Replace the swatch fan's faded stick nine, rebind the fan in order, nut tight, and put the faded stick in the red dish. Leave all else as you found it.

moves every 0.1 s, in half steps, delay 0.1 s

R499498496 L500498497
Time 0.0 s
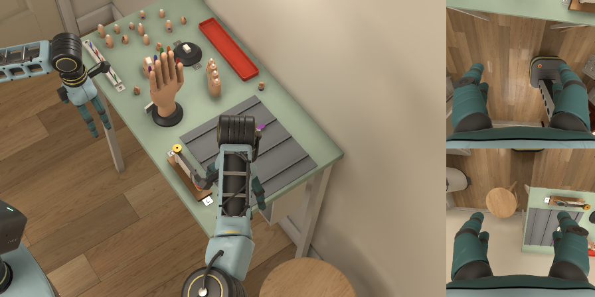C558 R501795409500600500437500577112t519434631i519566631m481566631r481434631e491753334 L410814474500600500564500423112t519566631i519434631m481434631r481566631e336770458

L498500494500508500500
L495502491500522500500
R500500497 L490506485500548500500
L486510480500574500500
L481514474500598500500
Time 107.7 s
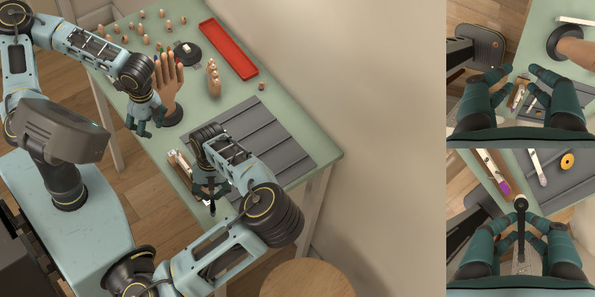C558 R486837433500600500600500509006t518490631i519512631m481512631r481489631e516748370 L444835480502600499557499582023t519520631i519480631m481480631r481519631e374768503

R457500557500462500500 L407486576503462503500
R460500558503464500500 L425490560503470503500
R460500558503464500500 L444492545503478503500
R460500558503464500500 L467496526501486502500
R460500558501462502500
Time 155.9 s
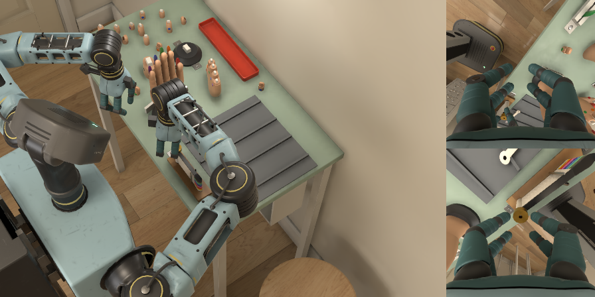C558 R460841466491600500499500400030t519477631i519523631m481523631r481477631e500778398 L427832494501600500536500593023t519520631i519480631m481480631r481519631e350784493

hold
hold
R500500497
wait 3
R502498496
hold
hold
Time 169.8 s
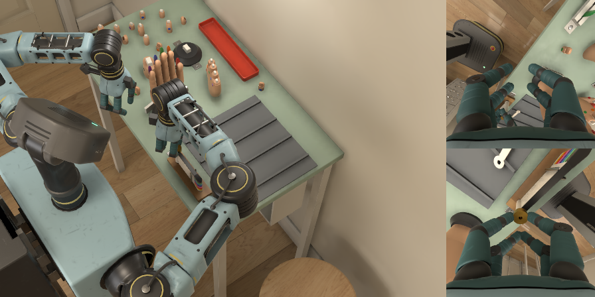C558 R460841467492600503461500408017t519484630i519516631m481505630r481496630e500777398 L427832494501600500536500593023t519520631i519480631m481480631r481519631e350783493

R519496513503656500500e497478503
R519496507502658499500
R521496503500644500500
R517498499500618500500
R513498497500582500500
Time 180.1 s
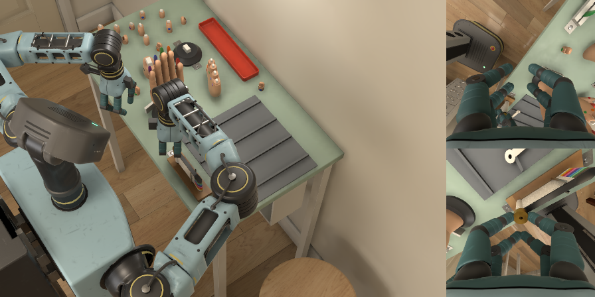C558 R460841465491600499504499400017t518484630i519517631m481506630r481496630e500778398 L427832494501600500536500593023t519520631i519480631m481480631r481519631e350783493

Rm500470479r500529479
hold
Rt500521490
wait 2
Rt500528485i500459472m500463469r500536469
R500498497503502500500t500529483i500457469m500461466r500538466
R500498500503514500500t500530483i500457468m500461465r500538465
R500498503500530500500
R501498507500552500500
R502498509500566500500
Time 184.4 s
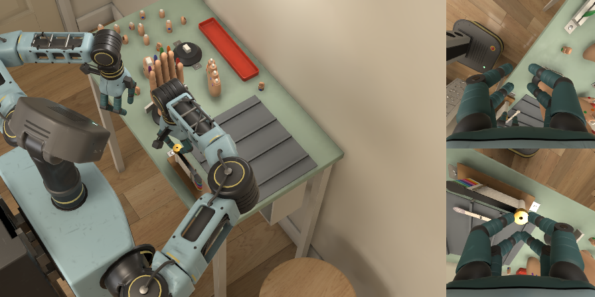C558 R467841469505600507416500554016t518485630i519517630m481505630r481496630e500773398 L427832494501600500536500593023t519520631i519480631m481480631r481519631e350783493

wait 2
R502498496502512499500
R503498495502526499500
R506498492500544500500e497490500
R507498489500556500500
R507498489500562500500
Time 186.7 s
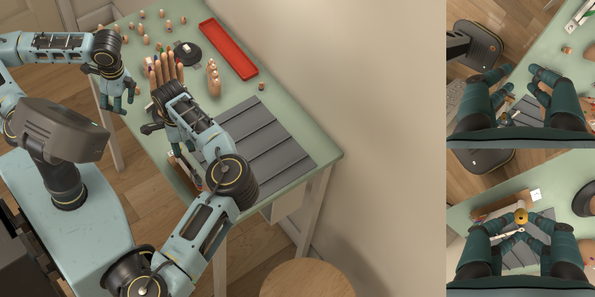C558 R469841466509600502478500598016t519485630i519517630m481505630r481496630e499771398 L427832494501600500536500593023t519520631i519480631m481480631r481519631e350783493

Ri499456467
R500498497500502500500i499456467
R500498494500512500500i499456467
R501498492500524500500i499456467
R499498490500542500500i499456467
R499498490500554500500i499456467
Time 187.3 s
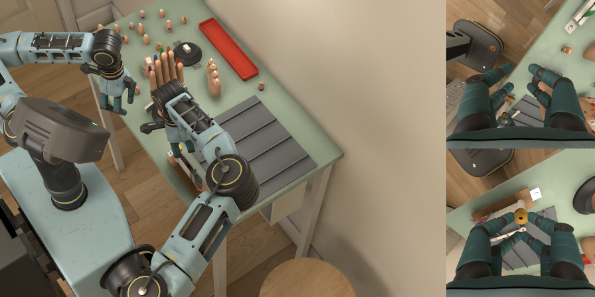C558 R469841465509600501488500599016t518485630i519517630m481505630r481496630e499771398 L427832494501600500536500593023t519520631i519480631m481480631r481519631e350783493

R498498488500562500500i499456467
R497498487500566500500i499456467
R497498487500568500500i499456466e494492502
R497498487500566500500i499456467
R495498488500560500500i499456466
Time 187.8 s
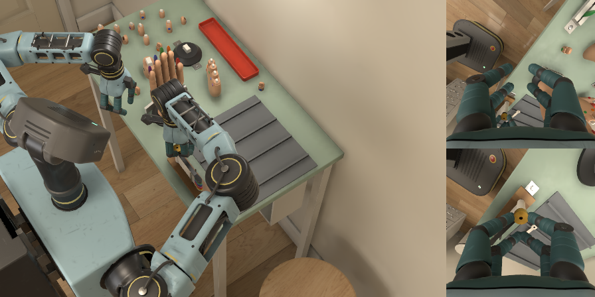C558 R469841464509600497533500595016t518485630i519517630m481505630r481496630e499770398 L427832494500600500536500593023t519520631i519480631m481480631r481519631e350783493

R494498490500550500500i499456466
R496498493500534500500i499456466
Ri499456466
Ri499456466
Ri499456466
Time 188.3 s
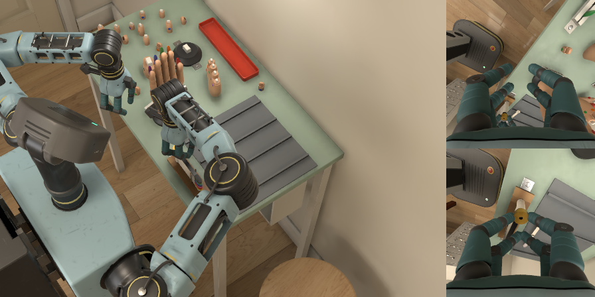C558 R469841463508600496553500585016t518485630i519517630m481505630r481496630e499770399 L427832494501600500536500593023t519520631i519480631m481480631r481519631e350783493

Ri499456466
Ri499456466
Ri499456466
Ri499456466
Ri499456466
Ri499456466
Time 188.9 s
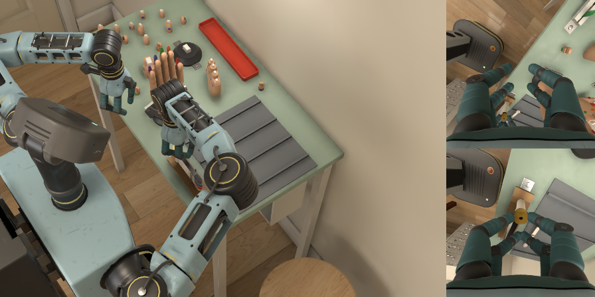C558 R468841463508600496553500585016t518485630i519517630m481505630r481496630e499770399 L427832494501600500536500593023t519520631i519480631m481480631r481519631e350783492

Ri499456466
Ri499456466
R499498496500504500500i499456466
R498498494500512500500i499456466
R498498494500520500500i499456466
R496498493500530500500i499456466
R494498492500536500500i499456466
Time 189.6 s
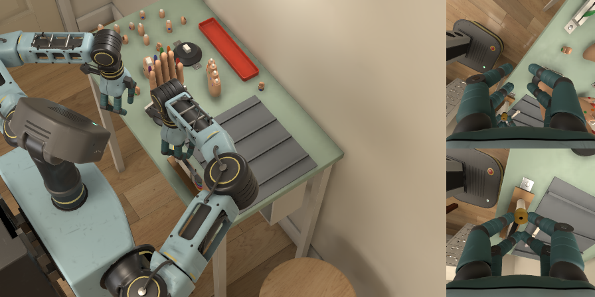C558 R468841462508600495557500582016t518485630i519517630m481505630r481496630e499770399 L427832494500600500536500593023t519520631i519480631m481480631r481519631e350783492

R494498492500540500500i499456466
R494498492500542500500i499456466
R494498492501544502500i499456466e497496503
R494498492501540502500i499456466
R495498494501536502500i499456466
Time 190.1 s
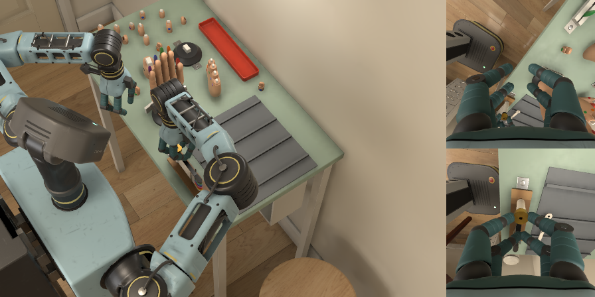C558 R467841462506600493577500564016t518485630i519517630m481505630r481496630e499770399 L427832494500600500536500593023t519520631i519480631m481480631r481519631e350783492

R496498495500526500500i499456466
R497498497500516500500i499456466
Ri499456466
R497498497i499456466
Ri499456466
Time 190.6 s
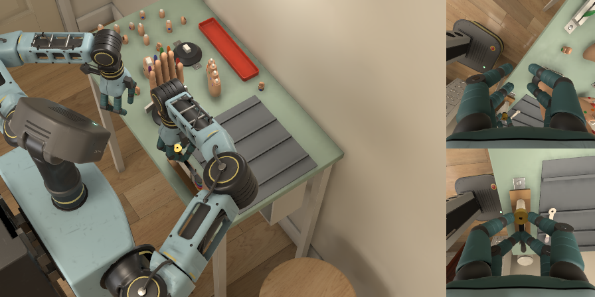C558 R467841461505600493586500550016t518485630i519517630m481505630r481496630e498769399 L427832494500600500536500593023t519520631i519480631m481480631r481519631e350783492

Ri499456466
Rt501528485i499456466
Ri498456466
Ri498456466
Ri498456466
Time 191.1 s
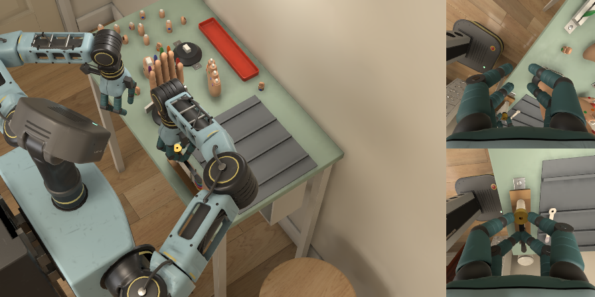C558 R467841461505600493587500550016t518485630i519517630m481505630r481496630e498769399 L427832494500600500536500593023t519520631i519480631m481480631r481519631e350783492

Ri498456466
Ri498456466
Ri498456466
R497498497500504500500i498456466
R497498497500512500500i498456466
R496498495500522500500i498456466
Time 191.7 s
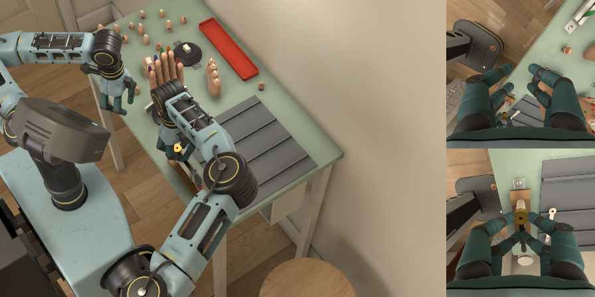C558 R467841461505600493587500549016t518485630i519517630m481505630r481496630e498769399 L427832494500600500536500593023t519520631i519480631m481480631r481519631e350783492

R493498495500532500500i498456466
R493498495500538500500i498456466
R493498495500538500500i498456466
R493498495501530502500i498456466
R496498495501520502500i498456466
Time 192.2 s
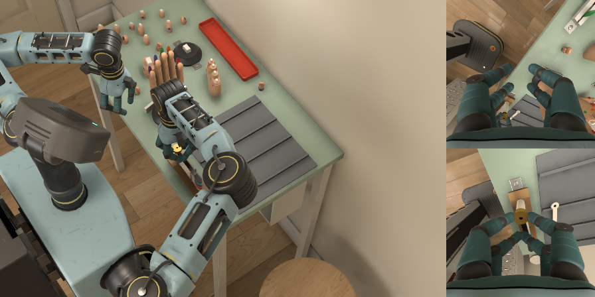C558 R466841461503600492595499532016t518485630i519517630m481505630r481496630e498769399 L427832494500600500536500593023t519520631i519480631m481480631r481519631e350783492

Ri498456466
R497498497500504500500i498456466
Ri498456466
Ri498456466
Ri498456466
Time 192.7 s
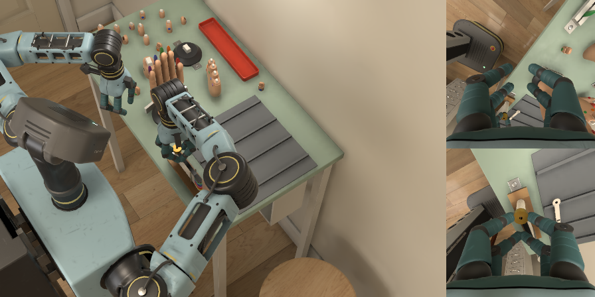C558 R465841461502600491597500524016t518485630i519517630m481505630r481496630e498769399 L427832494500600500536500593023t519520631i519480631m481480631r481519631e350783492

Ri498456466
Ri498456466
Ri498456466
Ri498456466
Ri498456465
Ri498456465
R500498497500502500500i498456465
R497498497500510500500i498456466
R497498497500520500500i499456466
R495498497500532500500i499456466e496494501
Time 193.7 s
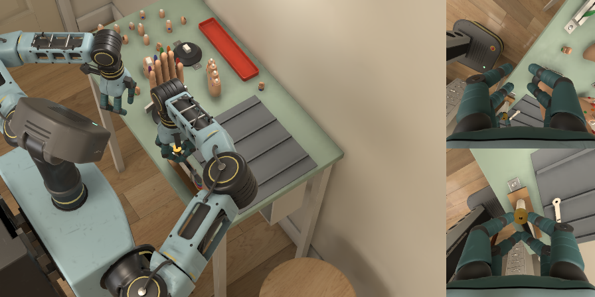C558 R465841461502600491598500520016t518484630i519517630m481505630r481496630e498769399 L427832494500600500536500593023t519520631i519480631m481480631r481519631e350783492

R492498496501538502500i499456465
R492498496501538502500i499456465
R493498498500532500500i499456465
R496498498500520500500i499456465
Ri499456465
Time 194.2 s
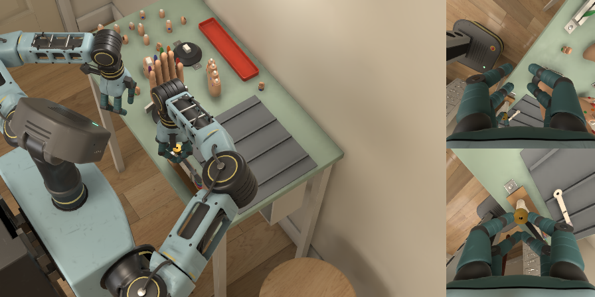C558 R464841461500600491600500498016t518484630i519517630m481505630r481496630e498769399 L427832494500600500536500593023t519520631i519480631m481480631r481519631e350783492

Ri498456465
Ri498456465
Ri498456465
Ri498456465
Ri498456465
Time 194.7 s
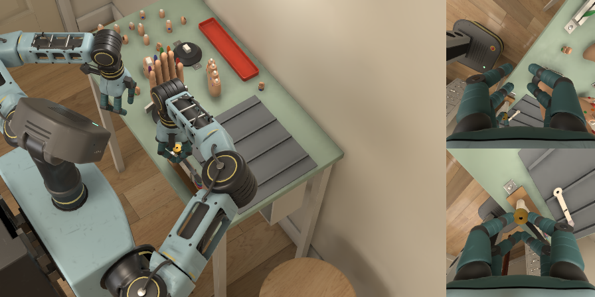C558 R464841461500600491600500497016t518484630i519517630m481505630r481496630e498769399 L427832494500600500536500593023t519520631i519480631m481480631r481519631e350783492

Ri498456465
Ri498456465
Ri498456465
Ri498456465
Ri498456465
R497498497500504500500i498456465
R497498497500510500500i498456465
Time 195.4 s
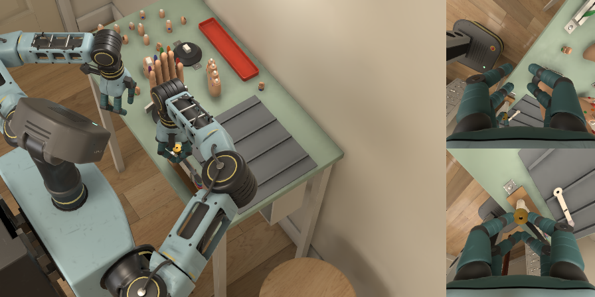C558 R464841461500600491600500496016t518484630i519517630m481505630r481496630e498769399 L427832494500600500536500593023t519520631i519480631m481480631r481519631e350783492

R496498498500518500500i498456465
R495498497501528502500i498456465
R493498498501536502500i498456465
R493498498503536500500i498456465
R494498500500530500500i498456465
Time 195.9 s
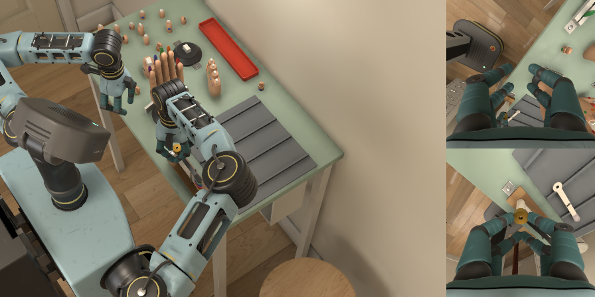C558 R464841461498600491598500479016t518484630i519517630m481505630r481496630e498769399 L427832494500600500536500593023t519520631i519480631m481480631r481519631e350783492

R496498498500520500500i498456465
Ri498456465
Ri498456465
Ri498456465
Ri498456465
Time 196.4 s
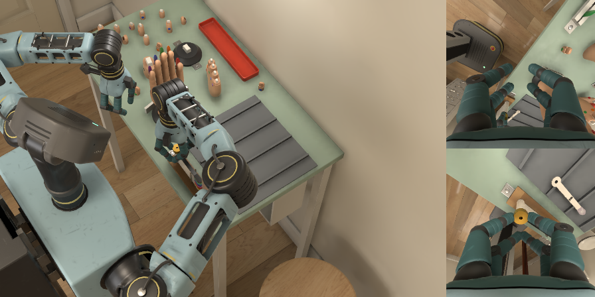C558 R463841461497600491596500471016t518484630i519517630m481505630r481496630e498769399 L427832494500600500536500593023t519520631i519480631m481480631r481519631e350783492

Ri498456465
Ri498456465
Ri498456465
Ri498456465
Ri498456465
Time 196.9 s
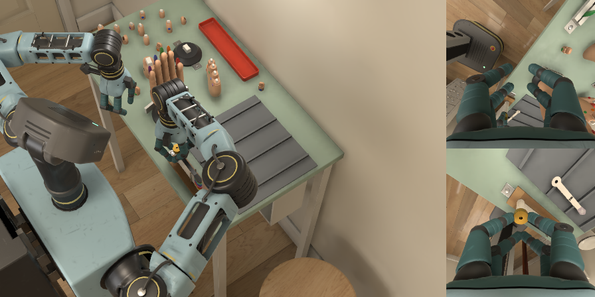C558 R463841461497600491596500471016t518484630i519517630m481505630r481496630e498769399 L427832494500600500536500593023t519520631i519480631m481480631r481519631e350783492

Ri498456465
Ri498456465
R497498497502500499500i498456465 Lt500501500m500499500r500501500
R500498497502490499500i498456465
R502498496500480500500t501524489i498462475m500467474r500533474
R502498496500480500500t500509497i499484493m500485492r500514492
Rt500499500i500501500m500501500r500499500
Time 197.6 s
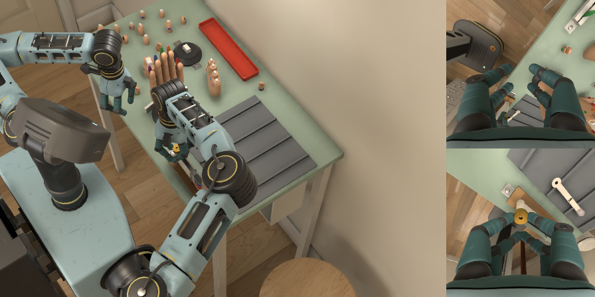C558 R463841461498600491597500477016t519484630i519517630m481506630r481496630e498769399 L427832494501600500536500593024t519521631i519480631m481480631r481520631e350783492

Rt500497500i500503500m500503500r500497500
Rt500495500i500504500m500505500r500496500
Rt500489500i500511500m500516500r500482500
Rt500491500i500511500m500516500
Rt500497500i500506500r500486500
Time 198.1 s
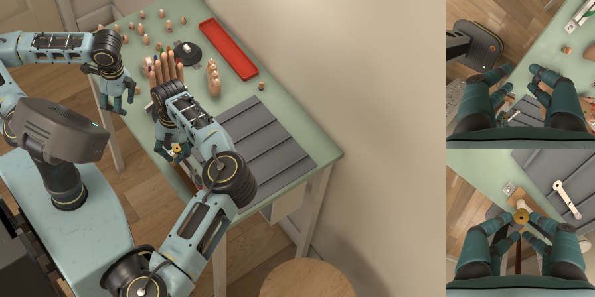C558 R463841461498600491598500480033t518475631i519525631m481516631r481485631e498769399 L427832494501600500536500593024t519521631i519480631m481480631r481520631e350783493

Ri500499500r500493500
Rm500503500
R500498497 L500498497
R500484497e497488500 L514498491500504500500
R502466496500498500500e497478497 L530498483500508500500
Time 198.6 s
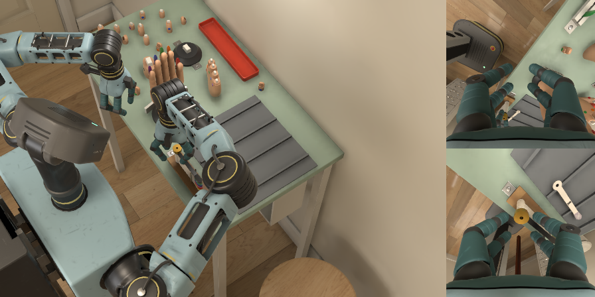C558 R463841461498600491598500480035t518475631i519526631m481525631r481475631e498769399 L427832494501600500536500593024t519521631i519480631m481480631r481520631e351783493

R508444485501492502500 L557496468500516500500
R521430469501482502500 L582496454500522500500
R543432440504466502500 L601494443500528500500
R564444412505450503500 L615494437500532500500
R579456392505438503500e590468396 L619494434500534497500
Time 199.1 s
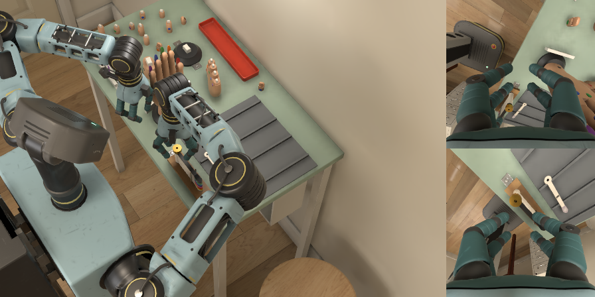C558 R469829454499600493600501495035t518475631i519526631m481525631r481475631e506761391 L443832486500600501550500587024t519521631i519480631m481480631r481520631e369770502

R585460384505432503500 L621494432500534497500
R584460382504430502500 L621496432500534497500e647446504
R584460382504430502500 L619500434499534498500e647458491
R584462382503430500500 L615508437499532498500e639472482
R585464381503430500500 L609520440499530498500e630490477
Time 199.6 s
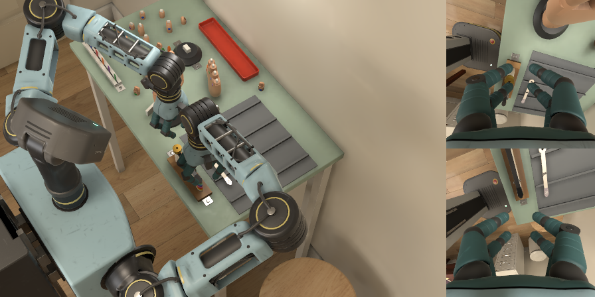C558 R484822433499600497593502538035t518475631i519526631m481525631r481475631e519757371 L465831474499600501567500574024t519521631i519480631m481480631r481520631e393761504

R582464386503434500500 L601534443500528497500e620504472
R574468396503440500500 L595544446500526497500e612516468
R558474417500452500500 L585554452500524497500e601526467
R542482438499464498500 L576560460500522497500e588534468
R524488464499478498500 L552560472e563532476
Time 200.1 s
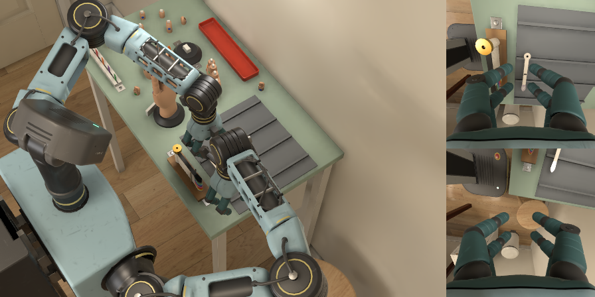C558 R500815412500600501568500573035t518475631i519526631m481525631r481475631e527759340 L486840463499600501581500559024t519521631i519480631m481480631r481520631e422762497

R511494483 L530556485e540530485
L509538495500504497500e515518496
hold
hold
L500500500499500498500
